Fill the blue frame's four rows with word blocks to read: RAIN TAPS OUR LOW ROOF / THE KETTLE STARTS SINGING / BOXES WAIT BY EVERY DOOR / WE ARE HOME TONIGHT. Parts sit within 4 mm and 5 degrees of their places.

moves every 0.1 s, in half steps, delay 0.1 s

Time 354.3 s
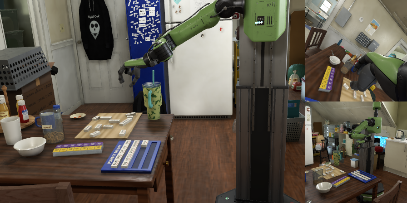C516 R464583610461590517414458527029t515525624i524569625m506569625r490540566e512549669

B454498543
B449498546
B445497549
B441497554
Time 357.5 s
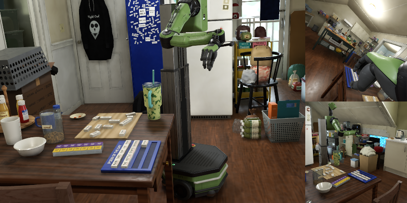C516 R564583667475591465456458421029t515525624i524569625m506569625r490540566e516549726

B475499518
B480499514
B485500510
R500500500 B490500506
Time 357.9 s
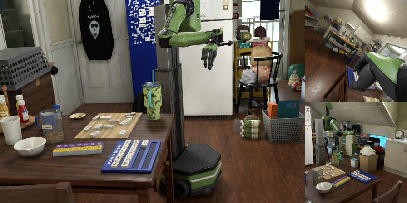C516 R565583672477590464460458419029t515525624i524569625m506569625r490540566e514549728

B495500503
hold
hold
hold
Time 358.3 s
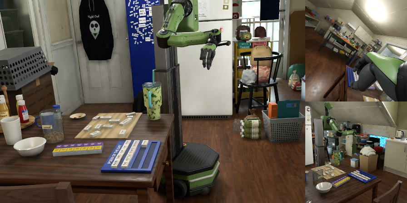C516 R564583673477590464461457418029t515525624i524569625m506569625r490540566e512549729

hold
hold
R500500500
hold
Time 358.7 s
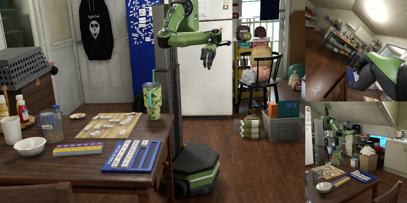C516 R565583673477590464461457418029t515525624i524569625m506569625r490540566e513549728

hold
hold
hold
B497500498
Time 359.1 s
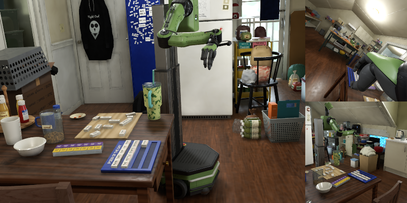C516 R565583673477590464461458418029t515525624i524569625m506569625r490540566e513549728

B487500491
B471501479
B456502465
R486496506 B447502456
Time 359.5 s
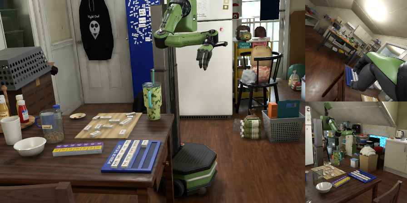C516 R555583675476590465459457419029t515525624i524569625m506569625r490540566e506549731

R487496505 B446503457
B451502461
B462502471
B479501484
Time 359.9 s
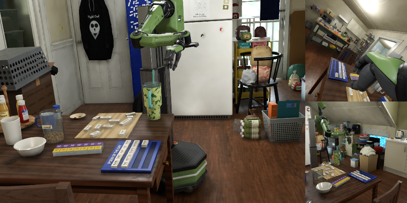C516 R515583685473590467450457424029t515525624i524569625m506569625r490540566e475549745

R510502497
R508502496
hold
hold
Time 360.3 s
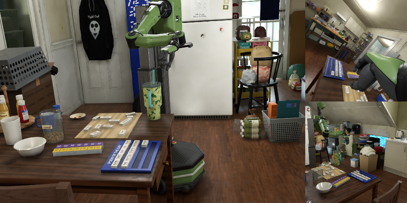C516 R510583686472590468449458425029t515525624i524569625m506569625r490540566e467549750

hold
hold
hold
hold
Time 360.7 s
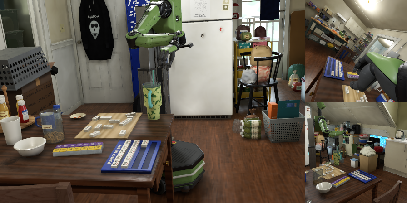C516 R509583687472590468449458425029t515525624i524569625m506569625r490540566e467549749

hold
hold
R490514480504494506500t500498500i500502500m500502500
R482530454511488512500
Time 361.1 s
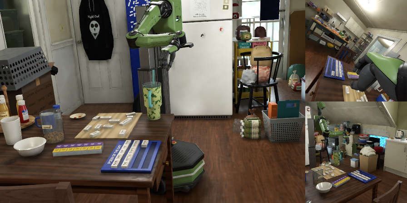C516 R509584685471590468451458424030t515524624i524569625m506569625r490540566e467549749

R468546432515482518500i500501500
R457554422516480520500
R443556419516478522500
R435552423516478522500
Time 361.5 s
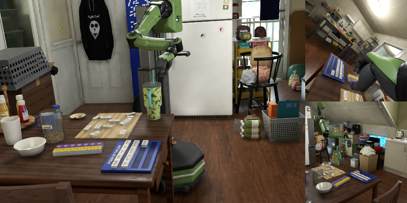C516 R502593672464589474464460415033t515523624i524571625m506571625r490540566e468550749

R429550429514478522500
R424548432513480519500
R416546437511482517500
R412542441509486511500
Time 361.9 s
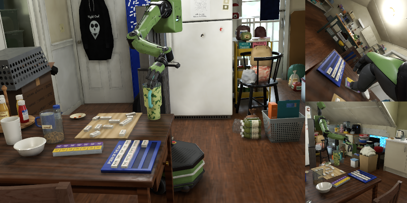C516 R487603658455586477483466408033t515523624i524571625m506571625r490540566e468550749

R414538448501494498500
R421534452493500485500
R427534467486496478500
R431534481485490476500
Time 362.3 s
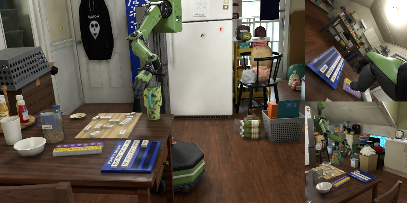C516 R470611647458587475485466407033t515523624i524571625m506571625r490540566e471551748

R432530496488482475500
R434524507490478473500
R440518520496476475500
R446512528502476475500
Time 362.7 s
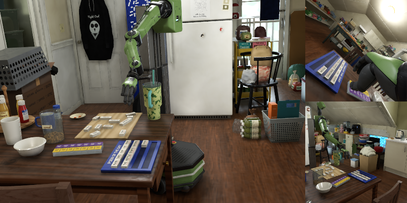C516 R457617646478591464490461408033t515523624i524571625m506571625r490540566e465549750

R451510538508474475500
R453506545513474473500
R459502553517476474500
R462496561523480476500
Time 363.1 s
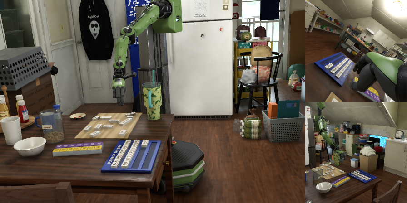C516 R448619654501595468501468405033t515523624i524571625m506571625r490540566e457544753

R467494567527482477500
R467494573530486479500
R465496579532490479500
R463500585536494483500
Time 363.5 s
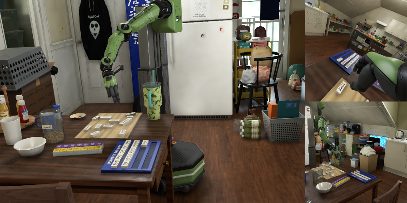C516 R441619669518598488508486401033t515523624i524571625m506571625r490540566e451538755

R461512590535498489500
R460526592534504495500
R460548588525512502500
R463564578516516510500
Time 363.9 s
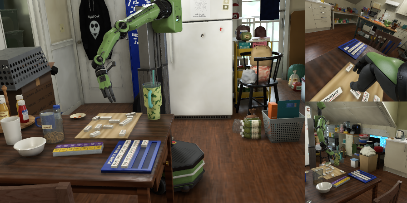C516 R432624689525596512506511401033t515523624i524571625m506571625r490540566e445534759

R471578566507520517500
R479582554499520523500
R491580545493518527500
R498570537490516528500
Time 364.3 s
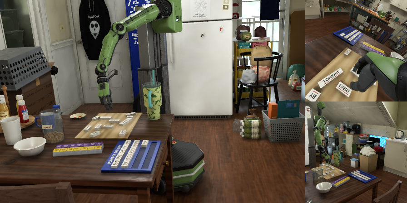C516 R427638700515598511492512401033t515523624i524571625m506571625r490540566e442536764

R504554531492512525500
R505538523495510520500
R504518512
R502506505499502504500
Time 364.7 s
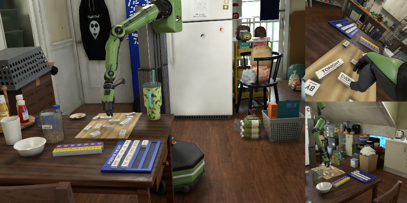C516 R427649706500600505482505402033t515523624i524571625m506571625r490540566e440541770

hold
hold
R509516499496500499500
R516534495494500500500
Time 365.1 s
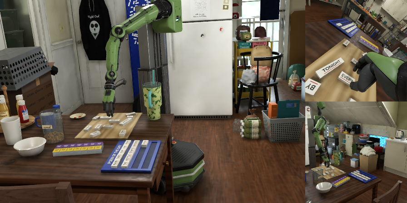C516 R427649706499600505482505402033t515523624i524571625m506571625r490540566e440541770

R516540497494500500500
R507532498496500501500
R500526500496500499500
R500522500
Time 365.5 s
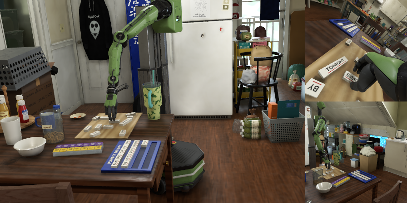C516 R430656705500600501482501402033t515523624i524571625m506571625r490540566e443550773

R500516500498500499500
R503508499
R502504501
hold
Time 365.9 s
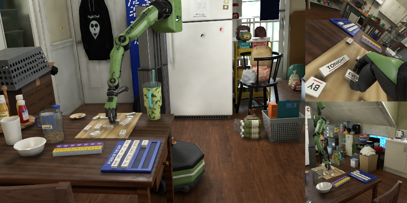C516 R430659705500600499482499402033t515523624i524571625m506571625r490540566e446555774

hold
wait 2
Rt500503500i500496500m500496500
Rt500504500i500495500m500495500
Ri500495500m500495500
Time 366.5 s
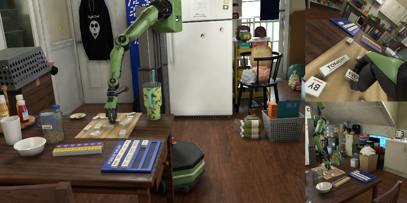C516 R430660705500600499482499402029t515524624i524568625m506569625r490540566e446556774

Rt500503500i500495500m500495500
Rt500500501i500495500m500495500
Ri500499500m500499500
Rt500506499i499499499m500499499r500500499
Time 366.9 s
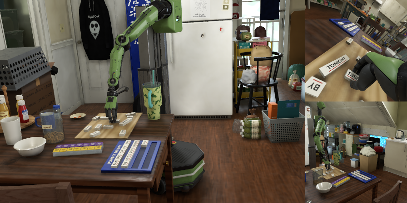C516 R430659705500600499482499402024t515525625i524564626m506564626r490540566e446556774

Rt501512497i499497499m500497498r500500497
Rt501514496i499495498m500495498
R500494500t501512497r500500497
R500488500502500501500t501512497i499492498m500493498r500500497
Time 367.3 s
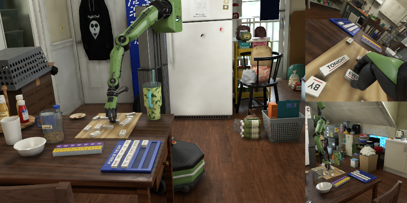C516 R430659706500600499482499402022t515528624i523564625m506564625r490540563e446556774

R498478499
R501468498504500501500r500500497
R501456498506500502500
R504446495509500499500r500501497
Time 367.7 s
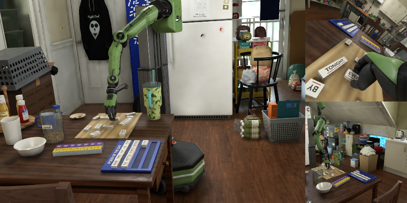C516 R430654705499600501482501402022t515528624i523564625m507564625r490540559e443550773

R516436478508498490500
R529430457509496480500
R526432456513496475500r500501499
R507438468515498474500
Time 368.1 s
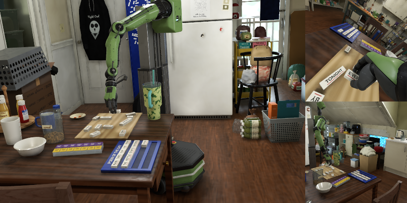C516 R434641700508599507484509402022t515527624i523564625m507564625r490541557e441535765

R472446488515500475500
R447452507513502479500r500501499
R438464521510504484500
R448476522506502489500
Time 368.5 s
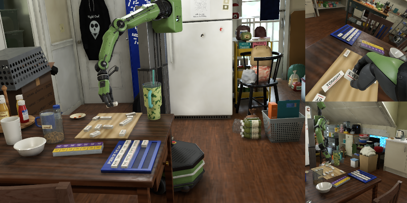C516 R428631699524596518486521403022t515527624i523564625m507564625r490543556e443530760

R471488516
R490496505501500498500
hold
R500500500
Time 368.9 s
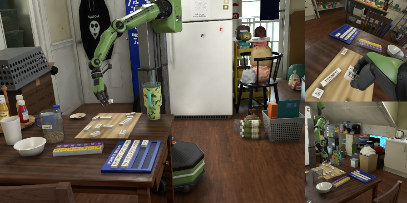C516 R423628701527594519486523404022t515527624i523564625m507564625r490543556e441532763

B501500500
B509500502
B524500505
B540500506
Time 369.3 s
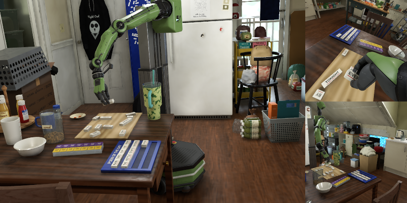C516 R426628699528594519488523403021t515527624i523564625m507564625r490543556e443532762

B551500503
B555499504
B551499504
B541499503
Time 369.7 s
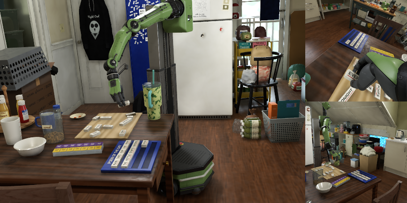C516 R450628685526594520491523403022t515527624i523564625m507564625r490543556e463532749

B526499502
B511499497
B507499493
B514498488
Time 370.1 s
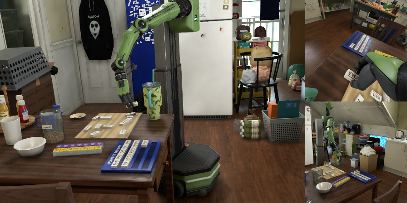C516 R459628680526594520491523403022t515527624i523564625m507564625r490543556e474532742

B527498481
R508500497 B538498472
B547497466
R503500499i500494498m499493497 B554497459
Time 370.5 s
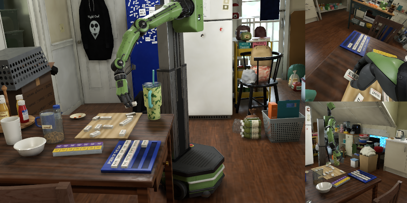C516 R459628680528594518485523404022t515527624i523564625m507564625r490543556e477532741

B560496455
B566496452
R500500498 B570495449
B572496449
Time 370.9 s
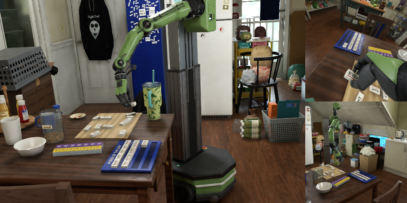C516 R457628679530594514472523407021t515527624i524564625m506564625r490543556e484532738

B573496448
B573496448
B571495447
B566496451
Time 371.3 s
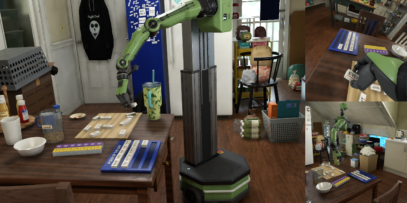C516 R458628677532594509458523412021t515527624i524564625m506564625r490543556e494532730

B561496456
B555497462
B548497466
B539498473
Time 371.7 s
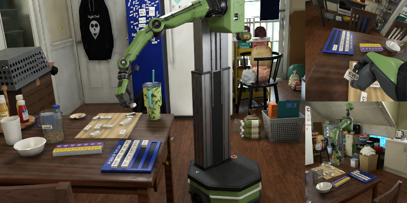C516 R458628675532594505447523419021t515527624i524564625m506564625r490543556e500532724

R500500502 B530498480
B519499490
R500500500 B509499497
hold
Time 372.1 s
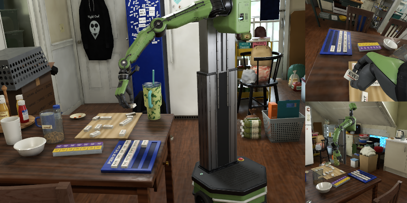C516 R458629674533594504442523422021t515527624i524564625m506564625r490543556e503532720

hold
hold
hold
hold
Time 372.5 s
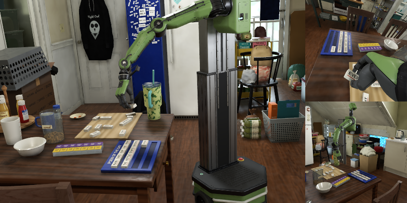C516 R458629673533594504443523421021t515527624i524564625m506564625r490543556e504532719

hold
hold
hold
hold
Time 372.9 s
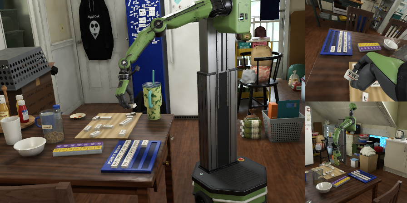C516 R458629674533594503442523422021t515527624i524564625m506564625r490543556e503532719

hold
B501500499
B507500495
B516500488
B527500483
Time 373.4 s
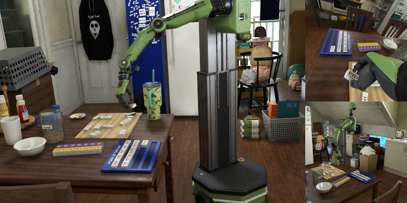C516 R457628675533594503442523422021t515527624i524564625m506564625r490543556e503532720

B537500480
R503500495 B545500475
B553499467
R500500500t501513496i499494499m500494498 B559499461
